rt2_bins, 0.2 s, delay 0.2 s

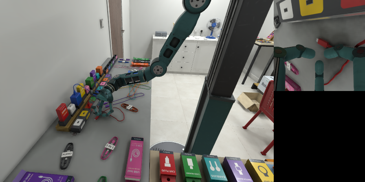R 486 228 21, 6 60 -79, -39 -72 -58, 20, tips 0 -18 137, 16 9 137, -16 9 136. Base. Camera 106 762 580, 24 -81 -53, -96 -30 1

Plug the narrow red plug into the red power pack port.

0 131 126 128 120 121 134 220 128 128 128 127 128 128 128 128 128 128 128 128
